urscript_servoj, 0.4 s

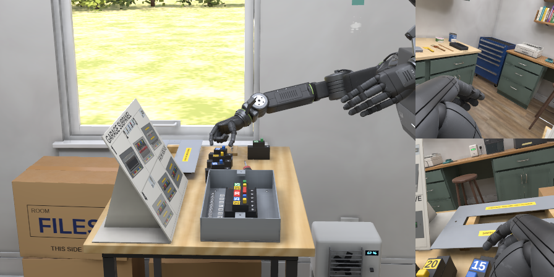R joints 55 58 -65 75 114 -27 17, 637 -290 79, 16 77 -62, 98 -21 0, 33, tips 13 8 104, 13 71 105, 5 36 62, -8 33 55, -18 32 50. L joints 87 128 -55 140 85 -52 97, 350 416 379, 69 -42 -59, -55 -83 -6, 81, tips 13 10 103, 18 -89 104, 3 -89 105, -11 -90 102, -24 -88 86. Torso joints 695. Base. Camera 585 1540 619, 5 -96 -27, -100 -5 -1
servoj([0.9535, 1.0129, -1.1310, 1.3102, 1.9968, -0.4753, 0.3026]) # right
rq_move(151) # right
set_thumb([0.013, 0.008, 0.104]) # right
set_index([0.013, 0.071, 0.105]) # right
set_middle([0.005, 0.036, 0.062]) # right
set_ring([-0.008, 0.033, 0.055]) # right
set_little([-0.018, 0.032, 0.050]) # right
servoj([1.5195, 2.2394, -0.9646, 2.4383, 1.4862, -0.8990, 1.6929]) # left
rq_move(0) # left
set_thumb([0.013, 0.010, 0.103]) # left
set_index([0.018, -0.089, 0.104]) # left
set_middle([0.003, -0.089, 0.105]) # left
set_ring([-0.011, -0.090, 0.102]) # left
set_little([-0.024, -0.088, 0.086]) # left
set_torso([0.695])
set_base([0.000, 0.000, 0.0000])

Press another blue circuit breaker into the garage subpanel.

servoj([0.9141, 0.9747, -1.1214, 1.2813, 1.9970, -0.4437, 0.2664]) # right
set_little([-0.018, 0.033, 0.049]) # right
servoj([1.5202, 2.2403, -0.9652, 2.4385, 1.4869, -0.8985, 1.6921]) # left
